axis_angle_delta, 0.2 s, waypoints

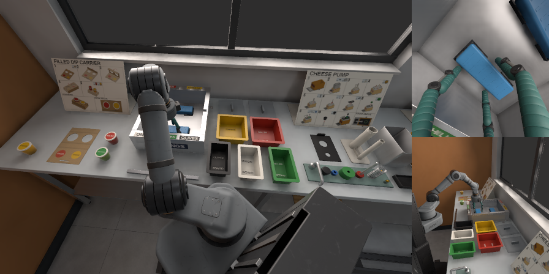R 565 -142 36, 4 -4 -100, 68 -73 6, 96. Base. Head -42 52. Camera -4 118 740, 46 -41 -79, -67 -74 0

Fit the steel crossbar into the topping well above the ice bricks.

position: 0.0 0.0 0.4; rotation: -0.69 -0.68 0.24 0.1
base: 0.0 0.0 0.0
head: -0.1 0.0
